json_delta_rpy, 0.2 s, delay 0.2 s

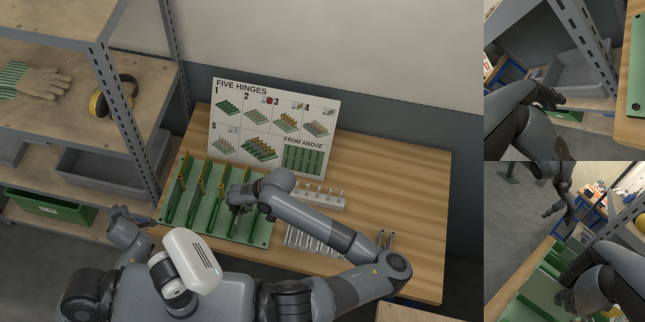R 427 -64 160, 0 5 -100, 12 99 5, 0, tips 16 40 123, 24 54 125, 6 54 124, -13 42 56. L 386 294 56, 0 0 -100, -82 -57 0, 96, tips 17 13 122, 29 -106 123, 6 -107 125, -18 -107 121. Base. Camera -193 -179 1537, 50 8 -86, 11 -99 -3

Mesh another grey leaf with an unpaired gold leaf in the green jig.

{"right": {"position": {"x": 3.0, "y": 36.3, "z": -0.8}, "rotation": {"roll": 0.5, "pitch": 0.1, "yaw": 0.1}}}
